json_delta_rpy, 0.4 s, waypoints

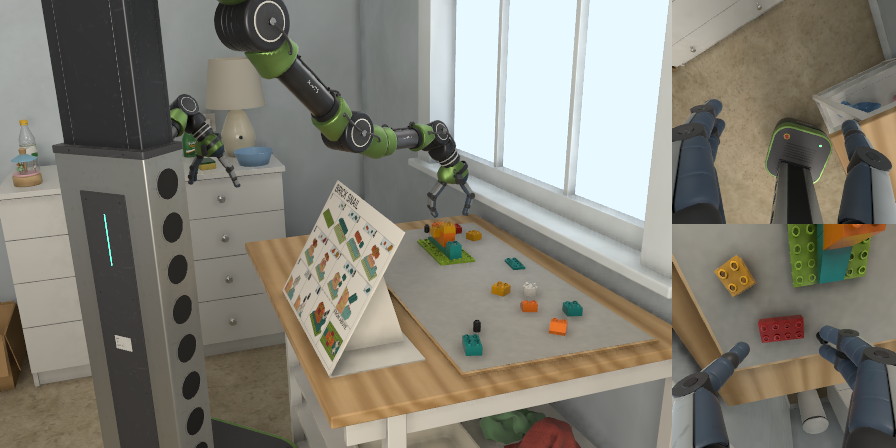R 690 -466 75, -3 5 -100, -58 81 6, 77, tips 0 -48 145, 12 47 146, -12 47 146. L 475 221 166, 19 10 -98, 19 -98 -6, 126, tips 0 75 145, 12 -74 147, -12 -74 147. Base. Camera -1102 -1009 634, 85 44 -30, 45 -89 -4

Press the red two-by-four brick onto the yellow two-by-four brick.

{"right": {"position": {"x": 0.4, "y": 0.2, "z": -11.2}, "thumb": {"thumb_x": 0.0, "thumb_y": 0.1, "thumb_z": -0.2}, "index": {"index_x": 0.0, "index_y": 0.4, "index_z": 0.0}, "middle": {"middle_x": 0.0, "middle_y": 0.4, "middle_z": 0.0}}, "left": {"position": {"x": 0.2, "y": 0.1, "z": -10.3}, "rotation": {"roll": -0.1, "pitch": 0.0, "yaw": 0.0}}}
